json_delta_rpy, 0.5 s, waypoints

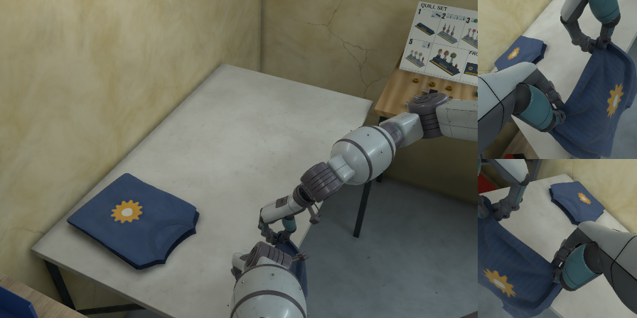R 612 -79 882, -8 -1 -100, 98 20 -8, 3, tips 21 48 151, 30 71 153, 6 72 154. L 614 107 882, -7 4 -100, -84 54 8, 3, tips 24 -47 152, 30 -71 154, 6 -70 154. Base. Camera 317 785 1989, 33 -68 -66, -90 -43 -1

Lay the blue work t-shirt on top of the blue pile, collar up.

{"right": {"position": {"x": 0.8, "y": -0.4, "z": 0.1}, "grip": 0.00, "thumb": {"thumb_x": 2.3, "thumb_y": 10.3, "thumb_z": -3.3}, "index": {"index_x": -0.5, "index_y": -7.5, "index_z": -3.0}, "middle": {"middle_x": 0.1, "middle_y": -3.5, "middle_z": -1.5}}, "left": {"position": {"x": 0.6, "y": 0.1, "z": -0.1}, "grip": 0.00, "thumb": {"thumb_x": -1.0, "thumb_y": -14.1, "thumb_z": -5.0}, "index": {"index_x": -0.7, "index_y": 10.4, "index_z": -4.0}, "middle": {"middle_x": 0.7, "middle_y": 3.9, "middle_z": -1.8}}, "base": {"forward": 9.3, "left": 0.0, "turn_left": 0.0}}
